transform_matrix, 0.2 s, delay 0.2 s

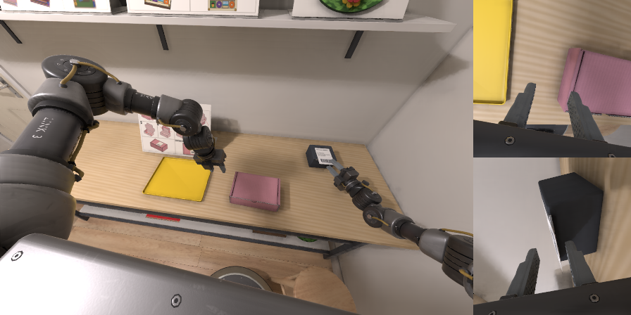R 702 -353 84, 90 42 -12, -11 -5 -99, 36. L 509 173 162, 17 -17 -97, -2 -98 17, 44. Base. Head 11 49. Camera 128 15 700, 65 13 -75, 19 -98 0
right matrix: 0.427 -0.111 0.897 0.702 -0.904 -0.050 0.424 -0.353 -0.002 -0.993 -0.122 0.084; gripper: 0.036
left matrix: 0.985 -0.024 0.168 0.509 0.005 -0.985 -0.174 0.173 0.170 0.173 -0.970 0.162; gripper: 0.044
base: 0.000 0.000 0.000
head: 0.196 0.850

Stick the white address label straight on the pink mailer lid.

right matrix: 0.427 -0.111 0.897 0.713 -0.904 -0.050 0.424 -0.348 -0.003 -0.993 -0.122 0.082; gripper: 0.026
left matrix: 0.985 -0.025 0.168 0.509 0.005 -0.985 -0.175 0.173 0.170 0.173 -0.970 0.162
